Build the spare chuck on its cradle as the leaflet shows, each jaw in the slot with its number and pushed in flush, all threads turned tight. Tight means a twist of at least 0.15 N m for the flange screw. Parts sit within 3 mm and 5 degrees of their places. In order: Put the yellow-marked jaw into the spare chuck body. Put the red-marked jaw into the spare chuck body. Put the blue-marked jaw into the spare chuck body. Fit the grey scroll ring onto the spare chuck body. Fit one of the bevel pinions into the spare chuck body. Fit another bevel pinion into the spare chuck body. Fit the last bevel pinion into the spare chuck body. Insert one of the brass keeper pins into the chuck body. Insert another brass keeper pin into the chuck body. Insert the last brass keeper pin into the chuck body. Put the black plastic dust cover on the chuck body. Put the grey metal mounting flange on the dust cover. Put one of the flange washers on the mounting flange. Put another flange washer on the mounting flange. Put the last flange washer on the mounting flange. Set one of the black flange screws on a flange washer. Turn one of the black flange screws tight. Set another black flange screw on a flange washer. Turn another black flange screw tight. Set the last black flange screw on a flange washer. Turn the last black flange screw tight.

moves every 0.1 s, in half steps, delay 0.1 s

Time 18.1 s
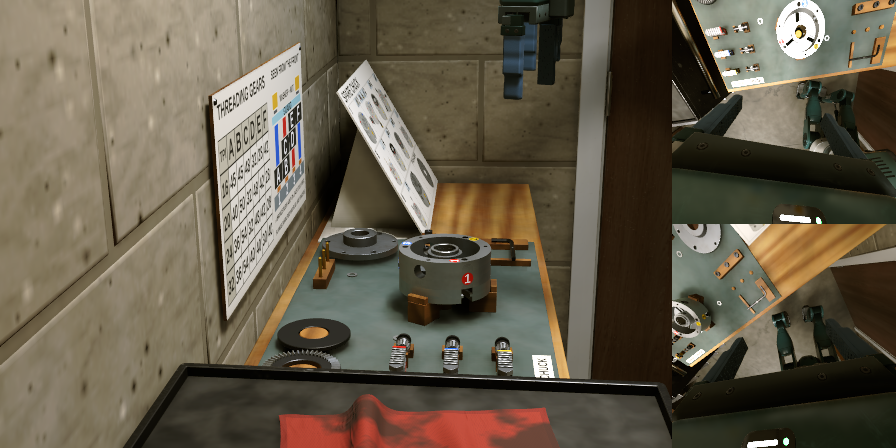C518 R582550614500600500551500586110e643508657 L558545526500600500551500586110e616504479

hold
B500501501
B501505505
B502510510
B503516515
B503521519
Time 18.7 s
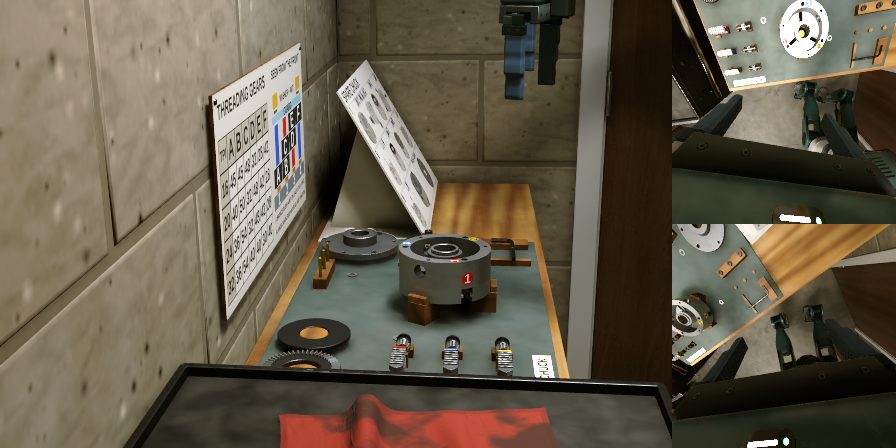C518 R580550610500600500549500587110e638508653 L557545521500600500549500587110e616504475

B503525523
B504528527
B505531529
B505534532
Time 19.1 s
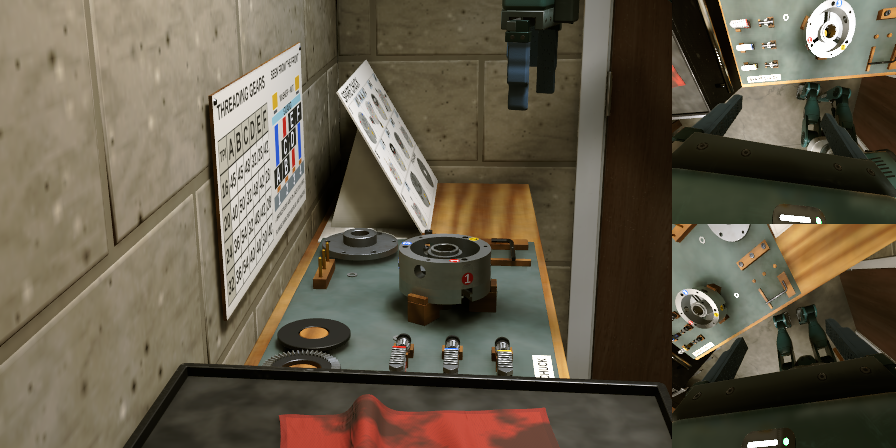C518 R570550594500600500542500591110e625508640 L554545503499600500542500591110e616504460

B505535533
B505536535
B505536535
B505536534
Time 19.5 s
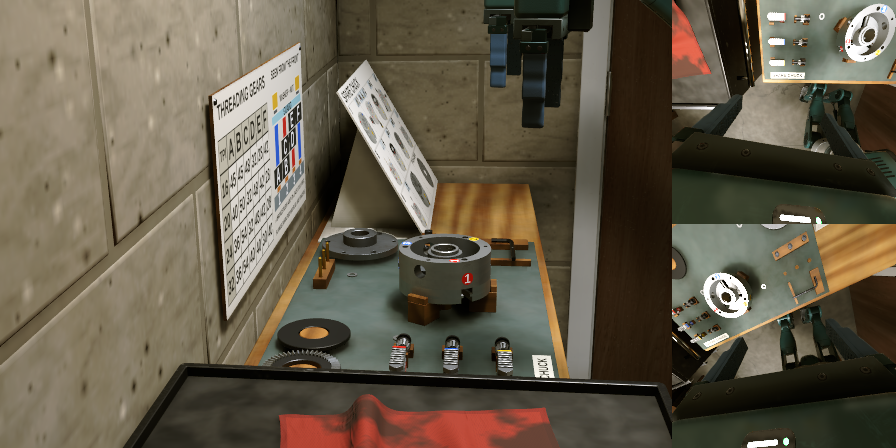C518 R559550570500600500533500594110e608508621 L552545478500600500533500594110e619504442

B504535532
B504533531
B504530529
B504527526
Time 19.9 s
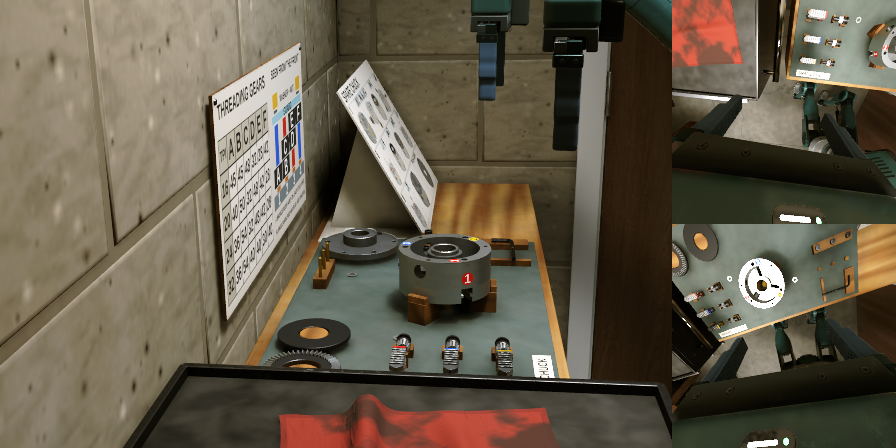C518 R550550546500600500523500597110e595508603 L553545454499600500523500597110e623504425

B504523522
B503518518
B502513513
B501508508
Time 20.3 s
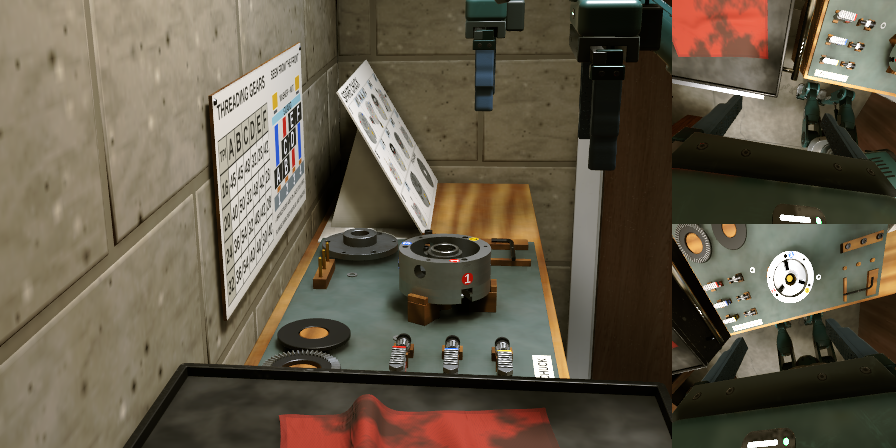C518 R546550531500600500517500599110e588508592 L555545439500600500517500599110e626504416

B501504503
hold
hold
hold
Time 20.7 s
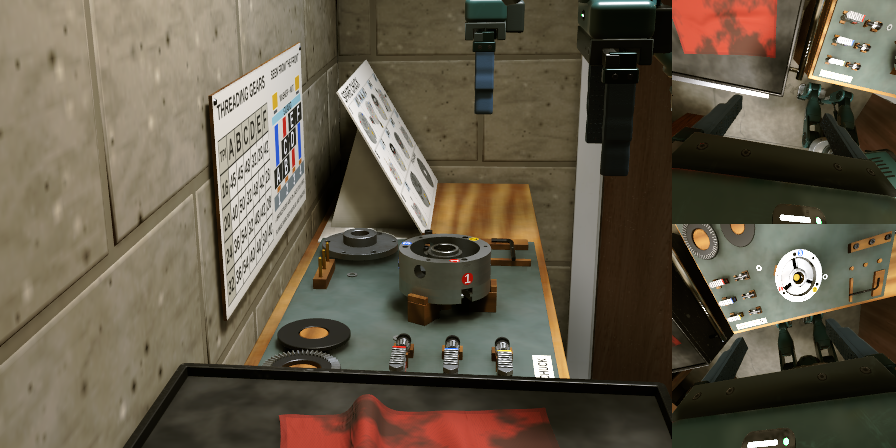C518 R546550529500600500516500599110e587508590 L555545437500600500516500599110e626504415

hold
hold
hold
hold
R500492500e500492500 L500492500e500492500
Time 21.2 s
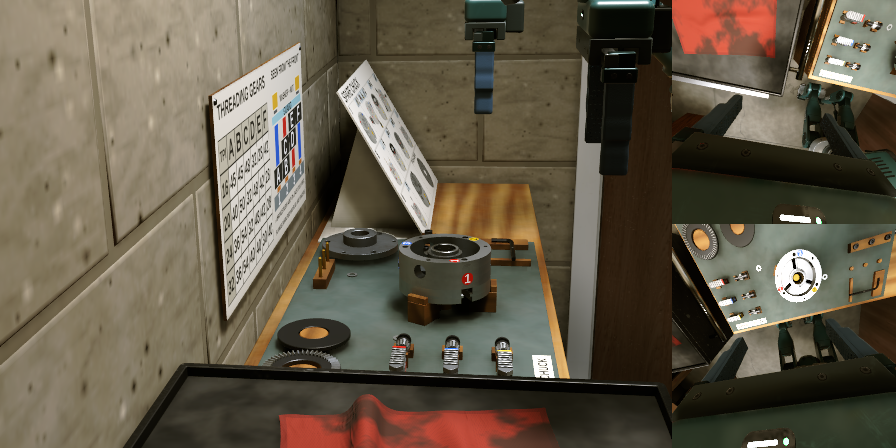C518 R546550529500600500516500599110e587508590 L555545437500600500516500599110e626504415

R500476500e500476500 L500476500e500476500
R500460500e500462500 L500460500e500462500
R500450500e501456498 L500450500e499456502
R500448500e502456496 L500448500e499456502
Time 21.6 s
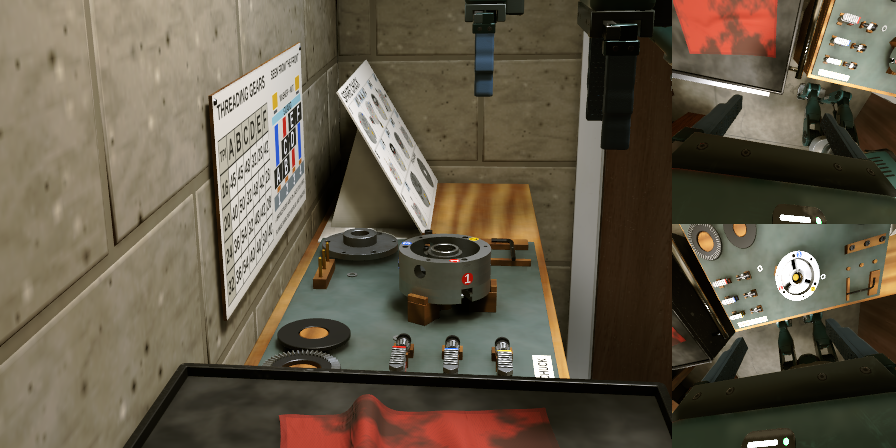C518 R546542529500600500516500599110e588501590 L555537437499600500516500599110e626497415

R500454500e501458498 L500454500e501458503
R500462500e500460500 L500462500e500460500
R500468500e499462502 L500468500e501462498
R500480500e497468505 L500480500e500470496
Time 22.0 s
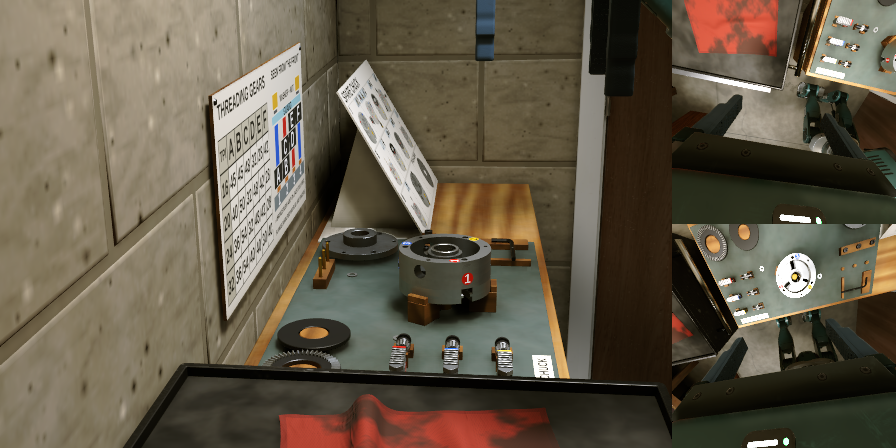C518 R546533529500600500516500599110e588492590 L555528437500600500516500599110e626488415

hold
R500500500
hold
hold
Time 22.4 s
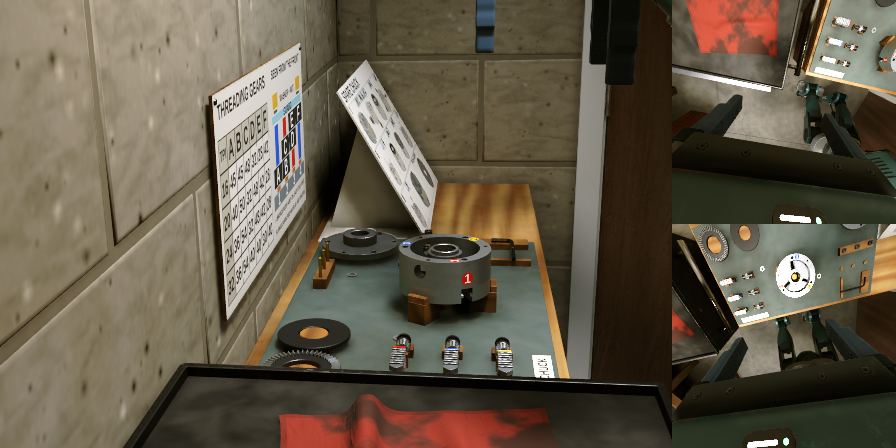C518 R546532529500600500516500599110e587490590 L555527437500600500516500599110e626486415

hold
hold
L499500497
L501504494504500502500
L503508490507502504500
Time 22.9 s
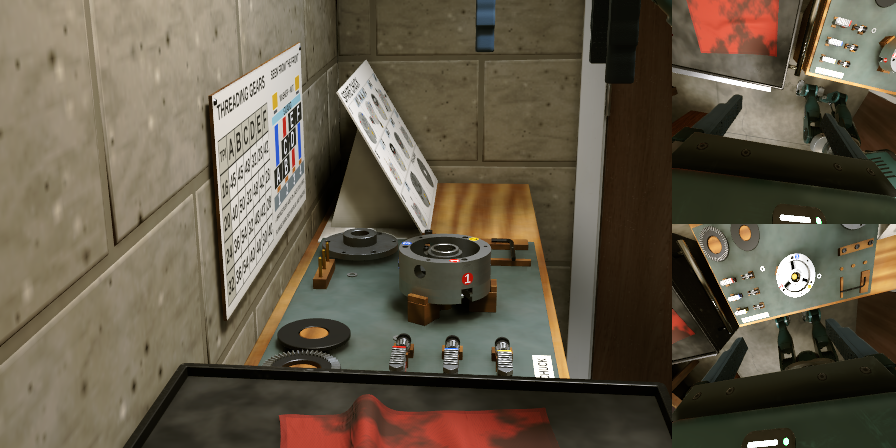C518 R546532529500600500516500599110e587490590 L555527437499600501516499599110e626487414

L503512486509504505500e515516485
L503516481511504506500e518520483
L502520480512504507500e520528476
L502526480514506508500e518538471
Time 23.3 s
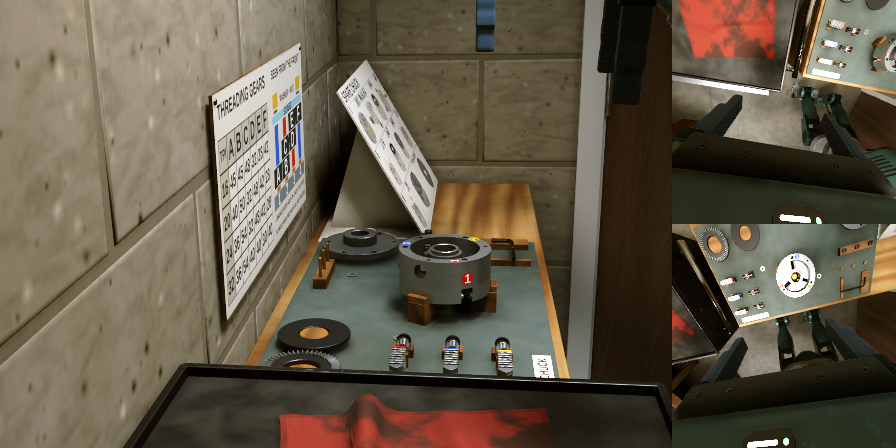C518 R546532529500600500516500599110e587490590 L556531433495599509519492598110e630492410

L500530484516508509500e519544469
L499536488518512510500e517550468
L497540494518514512500e515556467
L493544501520516513500
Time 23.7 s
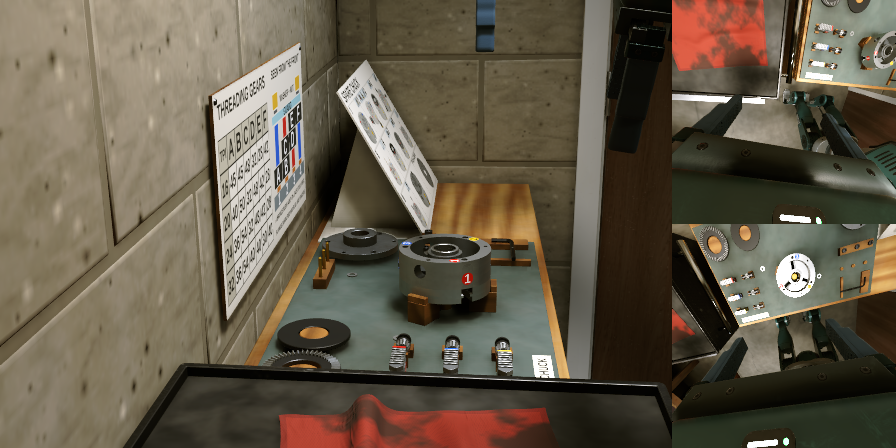C518 R546532529500600500516500599110e587490590 L556538430488597523528481594110e634503403

L487546511522520514500
L483546523521524516500e495570472
L479544534520526518500e485574474
L477544547520530518500e476572478
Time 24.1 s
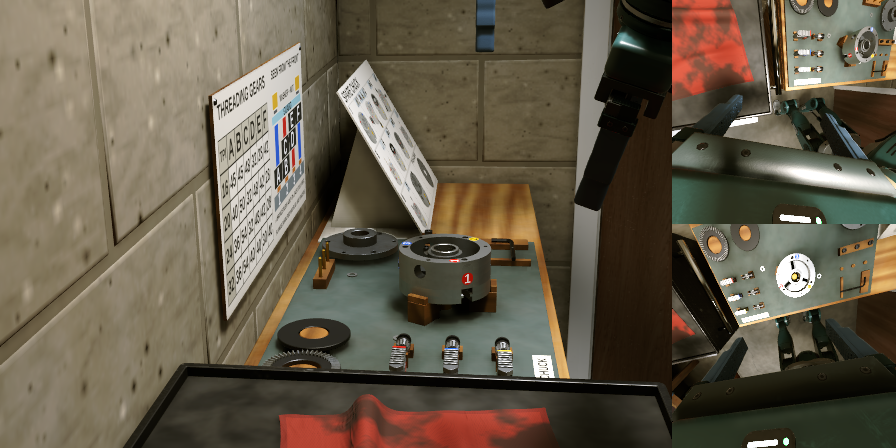C518 R546532529500600500516500599110e587490590 L552549435483590541547471584110e633518396

L474542556520534518500e467570482
L475546564515534515500e452566488
L475552566510536507500e439562492
L478554570503538504500e424554497
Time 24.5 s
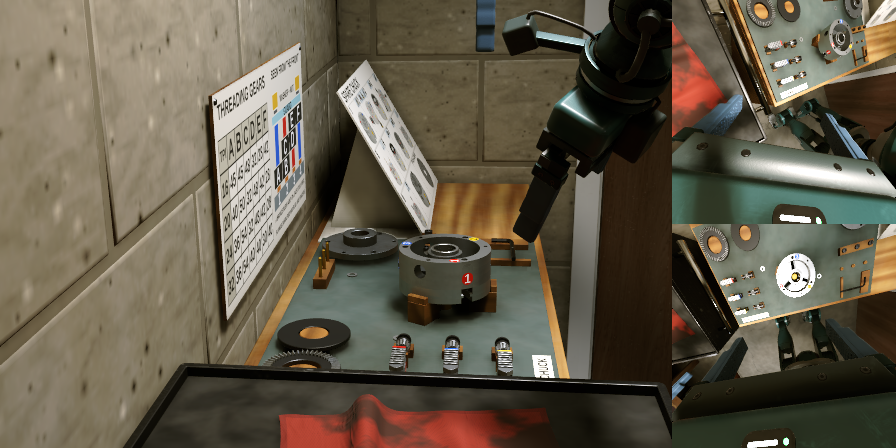C518 R546532529500600500516500599110e587490590 L547559448487582555570468564110e622533393

L480550575498540504500e418540508
L483544577493542505500e414530515
Re500500500 L486540576489542508500e415516522
L489532574486542508500e416502529
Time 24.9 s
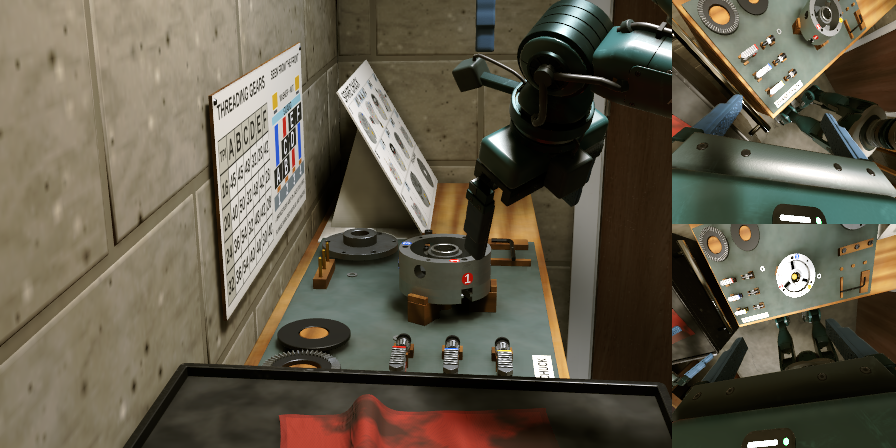C518 R546532529500600500516500599110e587490590 L543569465501584554587473541110e604540396

Re500496500 L491526570481544510500e417486532
L493524560478542511500e425476537
L493518546475538512500e438468535
L494516536475534512500e447460535
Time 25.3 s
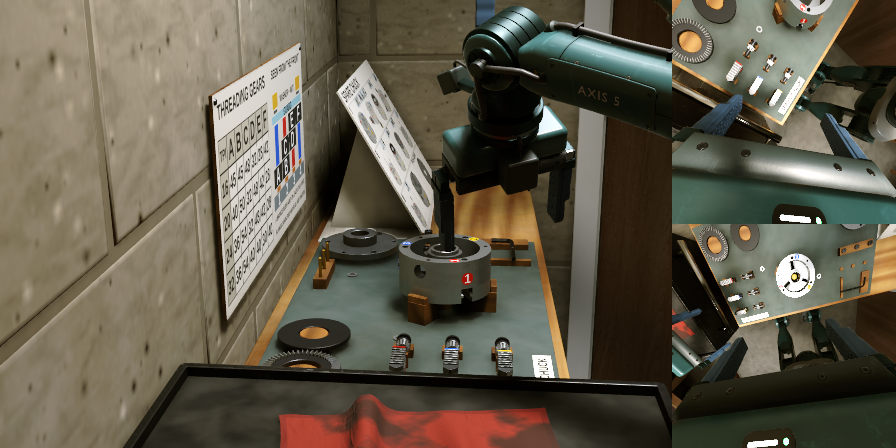C518 R546532529500600500516500599110e588490590 L541574478509592537598485514110e588535404

L493512526475530512500e457458533
L492508519475526512500e464456533
L492506511475524512500e468458533
L491502504476520510500e475462530
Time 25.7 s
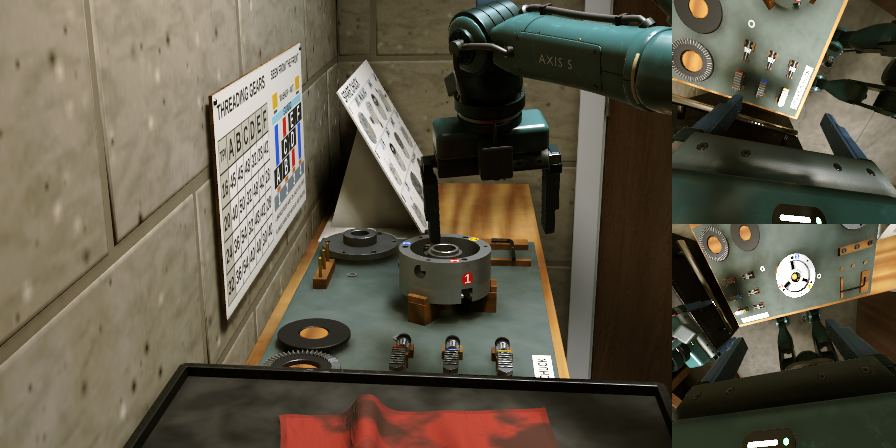C518 R546532529500600500516500599110e588490590 L539576483506598517600495495110e579525411

L491500500479516509500e484460525
L491500495482512508500e489468521
L493498496485510506500e491476516
L495498497489508503500e496478512
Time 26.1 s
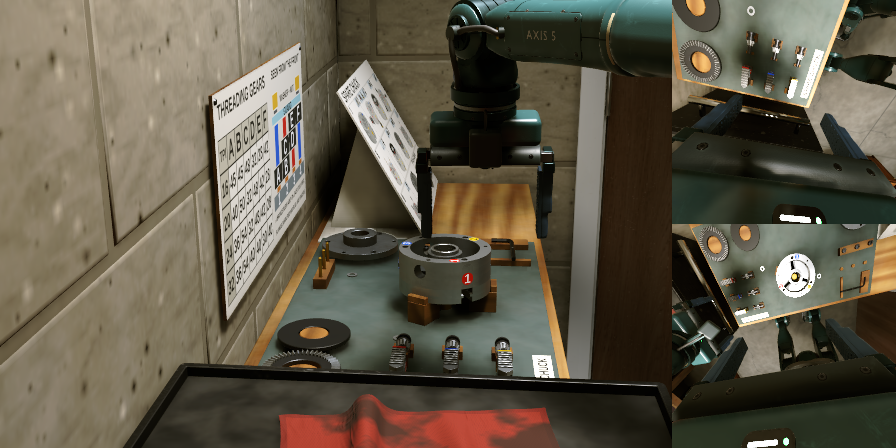C518 R546532529500600500516500599110e588490590 L537576482502600503599499485110e576518416

L496500498494504503500
L498500499
hold
hold
R500502504
